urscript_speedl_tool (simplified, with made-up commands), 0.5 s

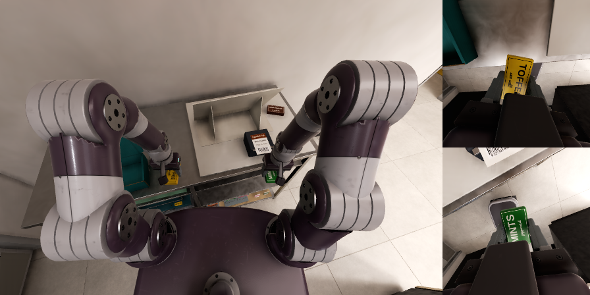R 202 644 295, 0 100 2, 100 0 0, 50. L -199 646 298, 0 100 1, 100 0 0, 49. Base. Head 0 57. Camera 782, 0 84 54, 100 0 0

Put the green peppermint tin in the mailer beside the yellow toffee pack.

right: speedl(in_tool([0.001, 0.004, 0.001, 0.01, 0.00, 0.00]), a=5)
right: rq_move(128)
left: speedl(in_tool([0.001, 0.005, -0.001, 0.01, 0.00, 0.00]), a=5)
left: rq_move(129)
set_base([-0.011, 0.049, 0.047])
set_head([0.00, 0.00])
